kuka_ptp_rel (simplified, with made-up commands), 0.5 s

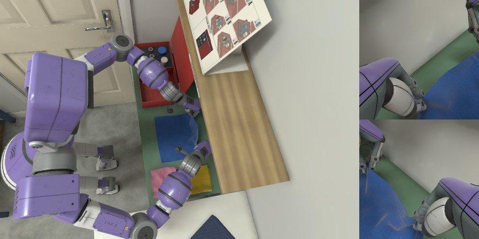R joints 83 31 -66 86 54 -46 27, 611 -24 71, 4 26 -97, 87 46 16, 0, tips 14 45 123, 22 50 126, 4 48 126, -12 47 122. L joints 98 48 -89 98 39 -44 59, 606 151 70, 13 -11 -99, -97 20 -15, 0, tips 16 -44 124, 22 -51 126, 5 -45 124, -13 -47 122. Torso joints 421. Base. Camera 364 -247 1113, 15 34 -93, 98 -15 11

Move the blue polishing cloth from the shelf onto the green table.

R: PTP_REL {A1 -2.79, A2 5.97, A3 1.31, A4 15.39, A5 -10.24, A6 -3.07, A7 13.14}
L: PTP_REL {A1 -0.04, A2 7.24, A3 0.64, A4 13.00, A5 -6.72, A6 -1.94, A7 5.89}
SET_torso({t1 -0.9})
